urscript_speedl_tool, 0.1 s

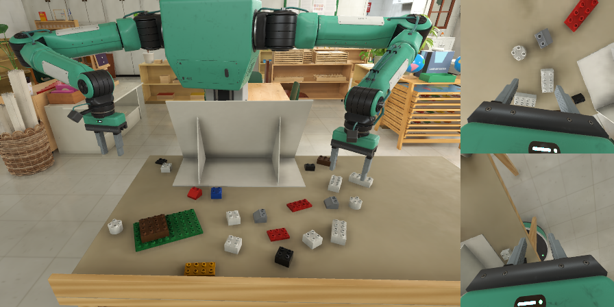R -376 363 751, 0 100 1, -98 0 22, 46. L 340 401 675, -1 100 0, -74 -1 67, 78. Base. Camera 1211, -1 45 89, 100 1 0

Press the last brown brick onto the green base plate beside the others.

speedl(in_tool([0.000, 0.000, 0.000, 0.00, 0.00, 0.00]), a=5) # right
rq_move(147) # right
speedl(in_tool([-0.211, 0.071, 0.006, -0.04, 0.04, -0.27]), a=5) # left
rq_move(73) # left
set_base([0.000, 0.000, 0.00])
